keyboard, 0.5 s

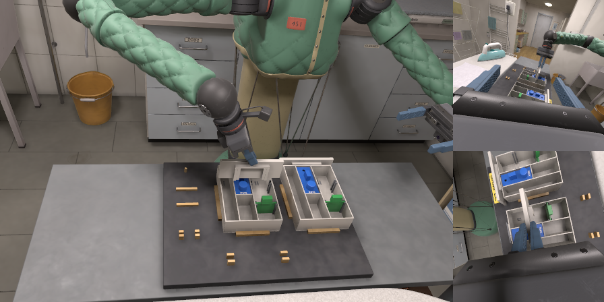R 136 660 701, 50 86 5, 11 0 -99, 9. L 514 532 702, -95 7 -30, -30 -1 95, 110. Camera 825, 7 67 74, 99 -11 0

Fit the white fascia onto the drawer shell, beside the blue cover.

R> a10 f12 w79 x8
